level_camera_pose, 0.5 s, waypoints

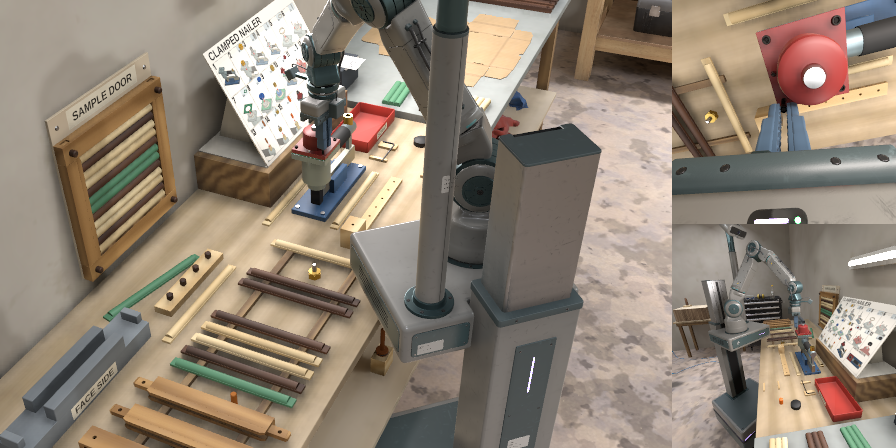R -32 969 1625, 0 100 0, 55 0 84, 6. Base. Camera 1179, 0 59 81, 100 1 0
R492742656500600500555500584006 B500500500

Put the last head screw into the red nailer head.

R492743656500600500555500584000
